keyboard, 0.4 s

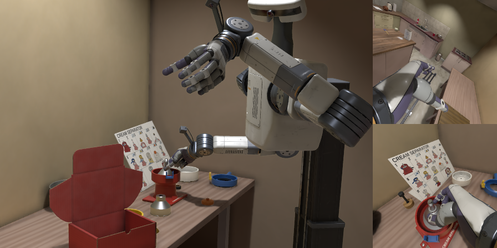R -64 581 2190, -72 69 1, 1 -1 100, 19, tips 15 23 124, 16 70 125, 7 44 64, -10 42 57, -22 41 52. L -19 97 1116, -84 46 -29, -33 -1 94, 96, tips 15 12 123, 21 -106 124, 4 -106 125, -13 -107 122, -28 -104 102. Base. Camera 723, 1 18 98, 100 -3 0

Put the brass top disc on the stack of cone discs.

R> d17 r29 s5 q1 z5 middle 0 0 5 ring 0 0 4 little 0 0 3
